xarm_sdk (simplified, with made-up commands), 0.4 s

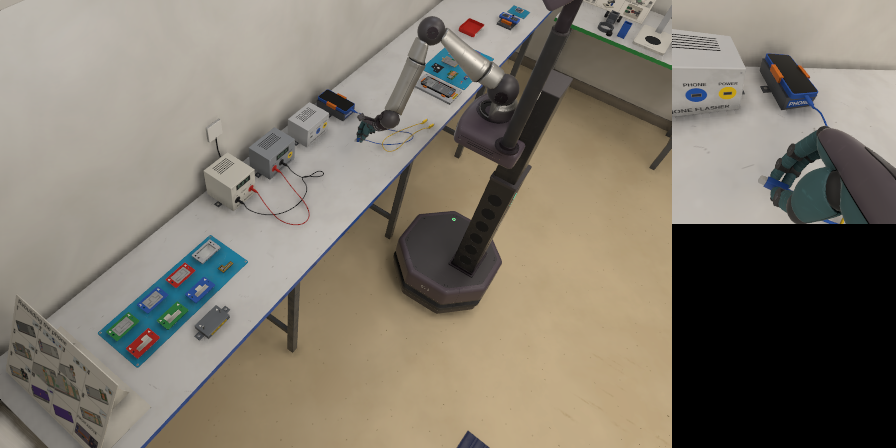R 502 231 62, 17 22 -96, 69 -72 -4, 3, tips 15 38 124, 24 56 125, 6 57 125, -10 43 56, -22 42 51. Base. Camera -261 1720 1612, 30 -53 -79, -82 -57 8
arm.set_servo_cartesian([502.2, 231.1, 62.2, -177.6, -15.9, 43.0])
arm.set_gripper_position(29)
arm.move_thumb(14.8, 38.3, 124.0)
arm.move_index(23.7, 56.2, 125.3)
arm.move_middle(6.2, 56.8, 125.0)
arm.move_ring(-10.1, 42.8, 55.7)
arm.move_little(-21.9, 41.6, 51.0)
base.move(0.0, 0.0, 0.0)

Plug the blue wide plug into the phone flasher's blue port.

arm.set_servo_cartesian([516.0, 243.8, 71.7, -160.5, -15.2, 29.2])
arm.set_gripper_position(0)
arm.move_thumb(16.0, 50.9, 119.7)
arm.move_index(22.2, 49.5, 123.2)
arm.move_middle(6.2, 50.7, 122.8)
arm.move_ring(-10.2, 43.7, 55.3)
arm.move_little(-21.5, 41.5, 51.1)
base.move(0.1, 0.0, 0.0)
